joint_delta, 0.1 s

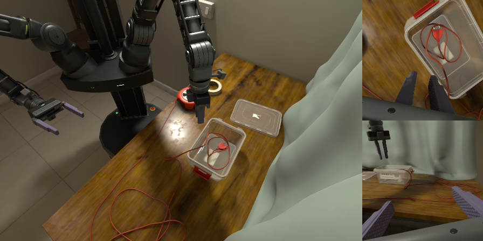R joints 27 33 -15 141 87 75 -19, 410 -127 158, 57 81 -12, 81 -54 23, 110. L joints 14 13 -6 104 -24 51 83, 487 402 189, 12 6 -99, 99 0 12, 24. Torso joints 536. Camera 895 267 742, -59 9 -80, 15 99 0

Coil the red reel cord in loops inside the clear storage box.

L516514531494494501272500
